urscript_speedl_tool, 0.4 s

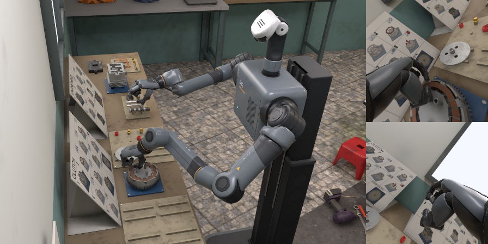R -190 954 1598, -60 75 -28, -69 -66 -30, 14, tips 17 25 108, 26 67 109, 6 44 75, -13 40 66. L -172 1097 1301, -5 100 -1, 95 4 -30, 5, tips 17 -29 108, 25 -57 109, 6 -44 68, -13 -41 61. Base. Camera 1154, 2 55 83, 100 -4 0

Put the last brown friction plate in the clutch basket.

speedl(in_tool([0.000, 0.000, 0.000, 0.00, 0.00, 0.00]), a=5) # right
rq_move(218) # right
set_thumb([0.000, 0.000, 0.000]) # right
set_index([0.000, 0.000, 0.000]) # right
set_middle([0.000, 0.000, 0.000]) # right
set_ring([0.000, 0.000, 0.000]) # right
speedl(in_tool([0.000, 0.000, 0.002, 0.00, 0.00, 0.00]), a=5) # left
rq_move(222) # left
set_thumb([0.000, 0.017, 0.001]) # left
set_index([0.003, -0.022, 0.000]) # left
set_middle([0.000, 0.000, 0.004]) # left
set_ring([0.000, 0.000, 0.005]) # left
set_base([0.000, 0.000, 0.000])
